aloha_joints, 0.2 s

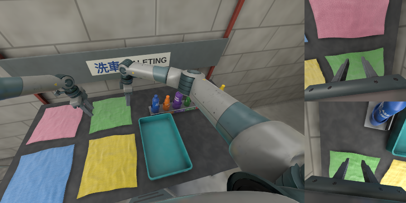R joints 74 8 -82 66 -103 83 -36, 695 38 87, -1 13 -99, -100 -5 0, 48. L joints 92 38 -120 79 -75 56 -53, 684 286 56, 1 -14 -99, 100 4 0, 49. Torso joints 762. Base. Head -12 48. Camera 135 -14 685, 65 -14 -75, -21 -98 0
[1.603, 0.668, -2.100, 1.385, -1.315, 0.982, -0.920, 0.38, 1.289, 0.132, -1.424, 1.149, -1.792, 1.443, -0.624, 0.38, 0.762, 0.000, 0.000, 0.000, -0.209, 0.837]

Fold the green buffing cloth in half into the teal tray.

[1.571, 0.657, -2.101, 1.366, -1.327, 0.956, -0.920, 0.38, 1.248, 0.106, -1.445, 1.097, -1.819, 1.391, -0.647, 0.38, 0.762, 0.000, 0.000, 0.000, -0.209, 0.836]
